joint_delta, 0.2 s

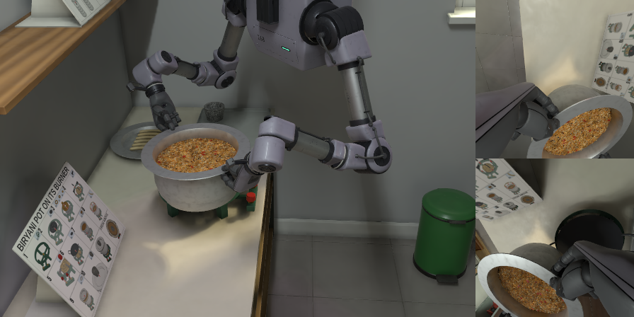R joints -5 27 129 76 -97 124, 367 -152 329, 0 100 -10, 0 -10 -100, 0, tips 15 49 121, 22 61 128, 5 60 128, -12 43 56, -28 40 51. L joints -4 27 129 76 -97 124, 366 152 330, 0 -100 -9, 0 -9 100, 0, tips 14 -49 121, 22 -61 127, 5 -61 128, -12 -43 56, -28 -40 51. Torso joints 587. Base. Camera 1028 1266 1122, -46 -73 -51, -83 55 -4

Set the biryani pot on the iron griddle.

R504504497508503502500t507530479i497469486m500472484r500500500l500500500 L504501498505503503500t506469479i498529487m500528484r500501500l500500500 T502 B467456464
